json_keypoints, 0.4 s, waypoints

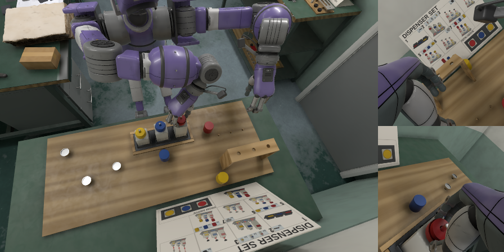R 468 79 157, 0 0 -100, 36 -93 0, 34, tips 14 22 124, 24 70 125, 6 71 125, -11 43 55. L 492 322 239, 0 0 -100, -98 19 0, 50, tips 15 -14 124, 24 -79 125, 6 -79 125, -10 -40 66. Base. Camera 767 -14 766, -39 17 -90, 26 96 7
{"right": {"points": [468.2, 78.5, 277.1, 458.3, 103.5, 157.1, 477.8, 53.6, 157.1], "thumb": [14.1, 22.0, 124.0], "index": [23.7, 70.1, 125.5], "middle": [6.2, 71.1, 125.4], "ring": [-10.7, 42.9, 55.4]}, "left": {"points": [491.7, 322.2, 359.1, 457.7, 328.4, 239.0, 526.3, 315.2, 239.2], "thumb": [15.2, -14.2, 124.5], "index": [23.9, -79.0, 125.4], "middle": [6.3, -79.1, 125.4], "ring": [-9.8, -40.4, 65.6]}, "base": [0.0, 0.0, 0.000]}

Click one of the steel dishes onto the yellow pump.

{"right": {"points": [467.8, 78.2, 277.2, 464.2, 96.9, 157.1, 470.9, 58.2, 157.3], "thumb": [18.1, 49.6, 115.3], "index": [21.8, 56.7, 122.1], "middle": [5.7, 56.4, 120.2], "ring": [-10.3, 42.5, 55.7]}, "left": {"points": [491.2, 322.6, 359.9, 457.2, 328.7, 239.8, 525.9, 315.5, 240.1], "thumb": [15.9, -14.1, 124.5], "ring": [-9.8, -40.4, 65.7]}, "base": [0.0, 0.4, 0.000]}
